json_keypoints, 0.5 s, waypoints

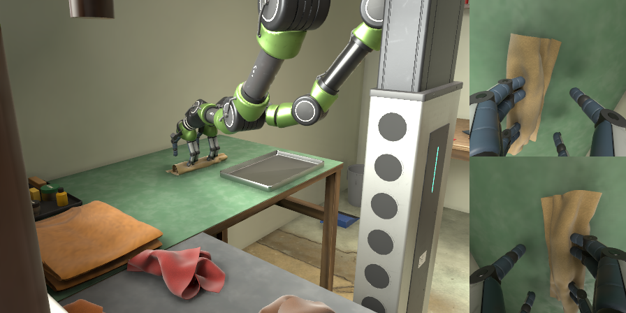R 750 -102 42, 26 0 -97, -97 2 -26, 69, tips 0 -44 145, 12 43 147, -12 43 147. L 753 6 45, 26 0 -97, 96 8 25, 70, tips 0 44 145, 12 -43 147, -12 -43 147. Base. Camera -468 974 534, 66 -68 -30, -72 -69 -1
{"right": {"points": [718.6, -101.7, 158.1, 793.1, -103.1, 53.9, 706.7, -101.3, 30.5], "thumb": [0.0, -43.7, 145.4], "index": [11.5, 43.0, 146.6], "middle": [-11.5, 42.8, 146.6]}, "left": {"points": [722.3, 6.4, 161.1, 796.1, 9.6, 56.5, 709.8, 2.0, 33.7], "thumb": [0.0, 43.8, 145.4], "index": [11.5, -43.1, 146.6], "middle": [-11.5, -42.6, 147.1]}, "base": [0.0, 0.0, 0.000]}

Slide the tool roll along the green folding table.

{"right": {"points": [731.4, -101.6, 157.6, 806.2, -103.0, 53.6, 719.6, -101.2, 30.0], "thumb": [0.0, -43.9, 145.4], "middle": [-11.5, 42.3, 147.0]}, "left": {"points": [734.7, 6.0, 161.0, 808.6, 9.3, 56.5, 722.8, 1.7, 33.6], "thumb": [0.0, 44.1, 145.4], "index": [11.5, -42.7, 146.6], "middle": [-11.5, -41.7, 146.5]}, "base": [-0.2, 0.0, 0.000]}
